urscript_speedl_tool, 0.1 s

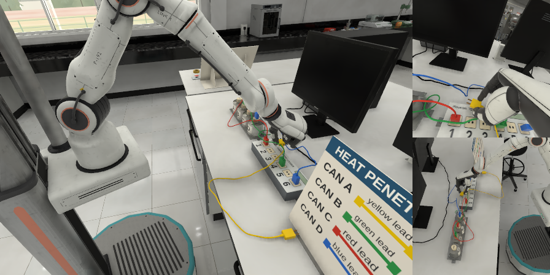R 280 493 687, 2 95 31, 100 0 -5, 8, tips 22 45 177, 23 87 179, 10 63 89, -14 59 80, -31 59 72. Camera 590, -2 56 83, 100 4 0

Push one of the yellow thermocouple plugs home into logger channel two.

speedl(in_tool([0.000, 0.000, 0.000, 0.00, 0.00, 0.00]), a=5)
rq_move(255)
set_thumb([0.000, 0.000, 0.000])
set_index([0.000, 0.000, 0.000])
set_middle([0.000, 0.000, 0.000])
set_ring([0.000, 0.000, 0.000])
set_little([0.000, 0.000, 0.000])
